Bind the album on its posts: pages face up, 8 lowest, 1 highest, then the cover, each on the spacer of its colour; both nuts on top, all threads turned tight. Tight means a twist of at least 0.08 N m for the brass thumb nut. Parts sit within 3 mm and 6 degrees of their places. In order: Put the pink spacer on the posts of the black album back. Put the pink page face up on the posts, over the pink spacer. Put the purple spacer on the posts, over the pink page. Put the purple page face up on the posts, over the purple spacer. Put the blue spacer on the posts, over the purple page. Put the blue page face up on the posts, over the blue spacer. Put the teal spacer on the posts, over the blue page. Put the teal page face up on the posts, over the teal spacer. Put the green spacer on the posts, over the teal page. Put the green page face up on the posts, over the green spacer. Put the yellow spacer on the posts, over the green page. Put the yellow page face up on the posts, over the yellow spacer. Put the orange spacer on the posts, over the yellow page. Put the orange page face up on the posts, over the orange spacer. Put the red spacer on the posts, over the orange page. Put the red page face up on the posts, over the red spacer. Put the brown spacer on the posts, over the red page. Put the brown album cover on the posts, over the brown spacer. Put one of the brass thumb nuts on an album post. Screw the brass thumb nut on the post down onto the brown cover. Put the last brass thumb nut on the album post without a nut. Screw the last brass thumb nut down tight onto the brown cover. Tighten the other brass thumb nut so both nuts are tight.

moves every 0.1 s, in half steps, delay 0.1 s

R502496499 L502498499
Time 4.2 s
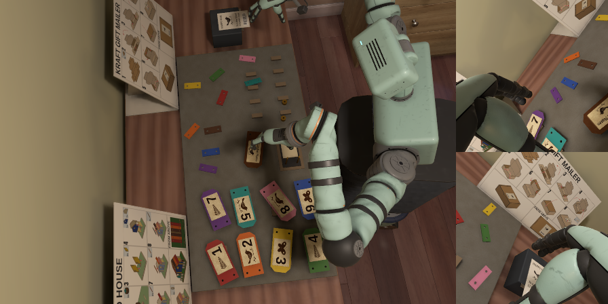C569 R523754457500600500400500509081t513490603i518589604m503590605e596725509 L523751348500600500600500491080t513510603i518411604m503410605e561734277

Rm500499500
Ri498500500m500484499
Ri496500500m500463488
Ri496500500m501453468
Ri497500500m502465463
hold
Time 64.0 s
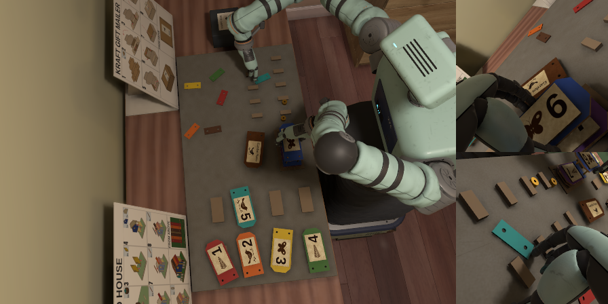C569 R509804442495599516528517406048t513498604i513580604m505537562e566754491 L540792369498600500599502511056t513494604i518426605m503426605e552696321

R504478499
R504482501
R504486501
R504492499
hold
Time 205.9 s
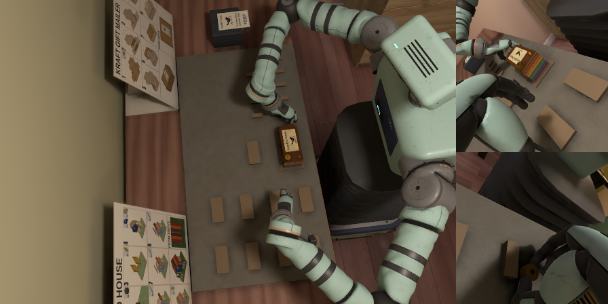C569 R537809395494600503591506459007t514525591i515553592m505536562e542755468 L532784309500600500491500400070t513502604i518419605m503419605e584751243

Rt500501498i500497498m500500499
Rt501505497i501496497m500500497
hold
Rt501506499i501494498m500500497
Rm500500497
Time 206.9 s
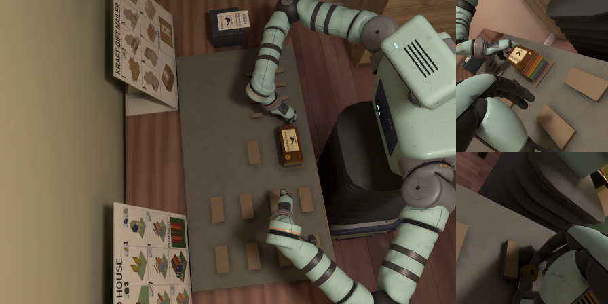C569 R537809395494600503591506459006t515525590i515550592m506536556e542755468 L532784309500600500491500400070t513502604i518419605m503419605e584751243

R502480501
R502458499
R503438497m500501499
R506428486
R510428470
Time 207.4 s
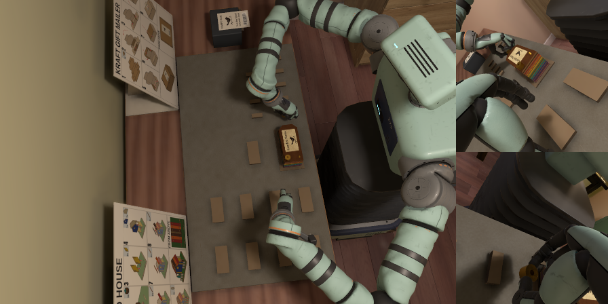C569 R537799394494600503591506459006t515525590i515550592m506537554e541749468 L532784309500600500491500400070t513502604i518419605m503419605e584751243

R513444448500498500500
R518464428500496500500
R523480411500496500500
R526492400500496500500
R526496402
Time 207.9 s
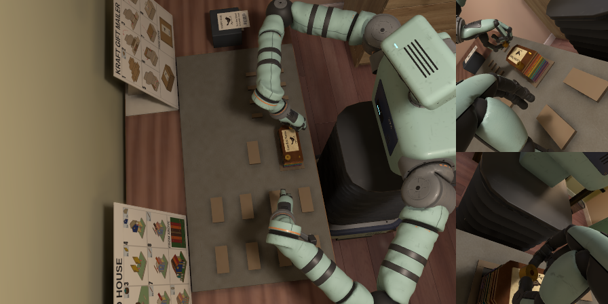C569 R542789376494600503592507462006t515525590i515550592m506537553e533744455 L532784309500600500491500400070t513502604i518419605m503419605e584751243

R523498411498496501500
R518498430
R514498450
R508498472
R505498490
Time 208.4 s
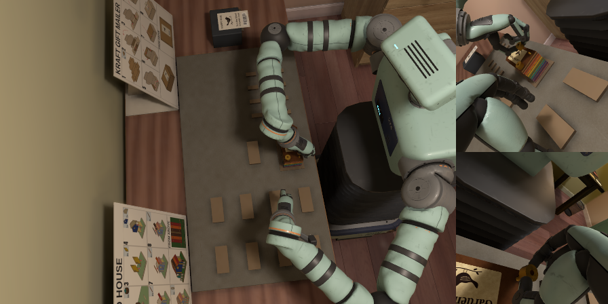C569 R546789356494600503593507464006t515525590i515550592m506537553e528745433 L532784309500600500491500400070t513502604i518419605m503419605e584751243

hold
R502498501
hold
hold
R502500501496500499500
R502506501493500498500
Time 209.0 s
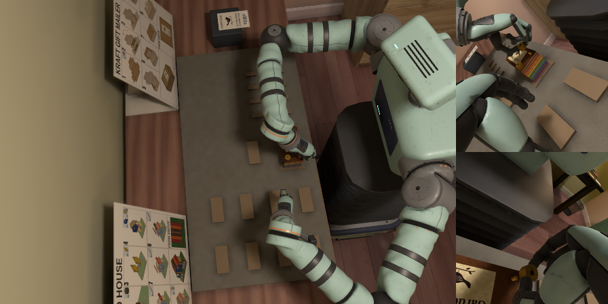C569 R547789354494600502593506464006t515525590i515550592m506537553e528745431 L532784309500600500491500400070t513502604i518419605m503419605e584751243

R501512504494500495500
R501514504497500497500
R502510501498500499500
R502506501
R502504501
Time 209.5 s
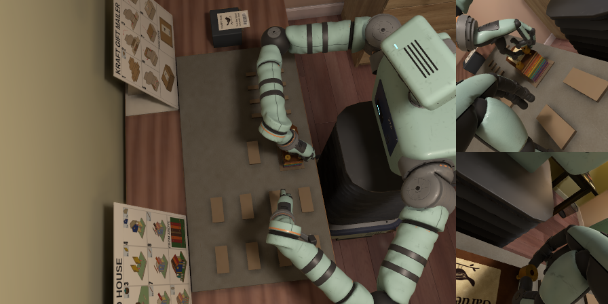C569 R547792354497600498593502464006t515525590i515550592m506537553e529749433 L532784309500600500491500400070t513502604i518419605m503419605e584751243

R502504501
R501504502
R501504504
hold
R502500501
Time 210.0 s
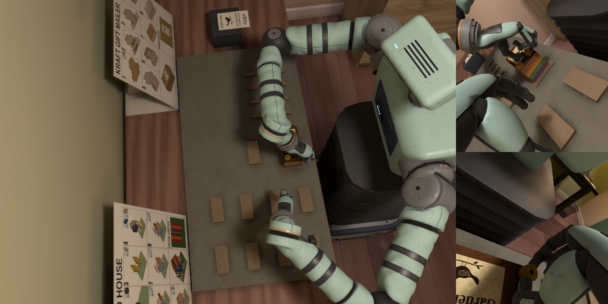C569 R547794354497600498593502464006t515525590i515550592m506537553e529751433 L532784309500600500491500400070t513502604i518419605m503419605e584751243

hold
hold
R502498501500514500500
R500498500500530500500
R501498502502552499500
R501498502502574499500
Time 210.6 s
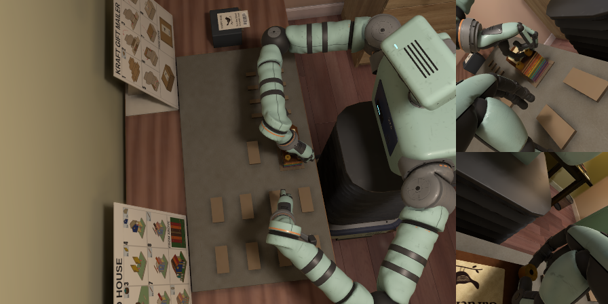C569 R547794354497600499589502454006t515525590i515550591m506537553e529751435 L532784309500600500491500400070t513502604i518419605m503419605e584751243

R499498502502594499500
R499498502501604498500
R499498504499608498500
R499498504499610498500
R499498504500610500500
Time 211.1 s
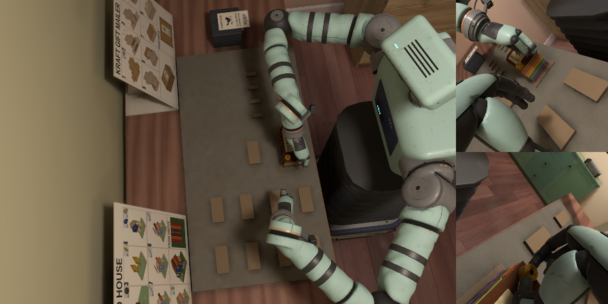C569 R546794355499600503521503402006t515525590i515550591m506537553e531746448 L532784309500600500491500400070t513502604i518419605m503419605e584751243

R499498504500610500500
R501498504498610501500
R501498504499606502500
R501498504501590502500
R501498504501568502500
